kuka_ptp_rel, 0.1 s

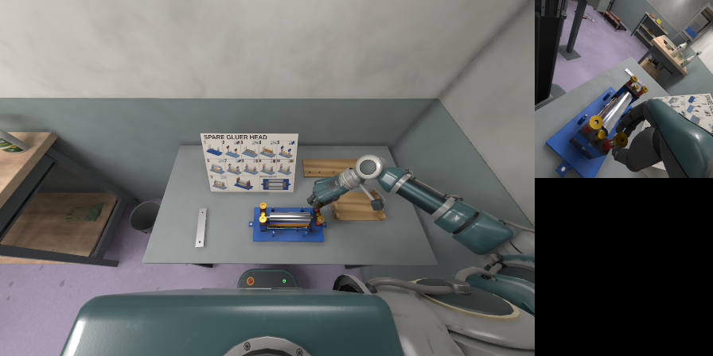R joints 24 64 -48 107 98 -65 -76, 368 -198 180, 0 2 -100, -17 99 2, 19, tips 15 28 125, 24 62 125, 6 63 125, -10 42 58, -21 41 52. Torso joints 891. Base. Head 0 60. Camera 120 -5 796, 50 0 -86, 0 -100 0

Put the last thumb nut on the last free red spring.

PTP_REL {A1 -0.18, A2 -0.23, A3 -0.11, A4 -0.34, A5 -0.16, A6 0.17, A7 -0.27}
GRIP(4.4)
SET_middle({middle_x 0.0, middle_y 1.1, middle_z 0.8})
SET_little({little_x -0.5, little_y -0.9, little_z 1.0})
